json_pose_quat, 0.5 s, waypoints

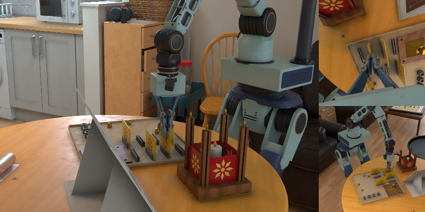R 506 39 84, 0 0 -100, 93 -38 0, 2. Base. Camera 1332 952 535, -63 -72 -29, -76 65 2
{"arm": {"position": [0.506, 0.039, 0.084], "rotation": [0.002, 0.830, 0.558, 0.000], "gripper": 0.002}, "base": [0.000, 0.000, 0.000]}

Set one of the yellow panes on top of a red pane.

{"arm": {"position": [0.516, 0.091, 0.228], "rotation": [-0.009, 0.660, 0.752, -0.002], "gripper": 0.000}}
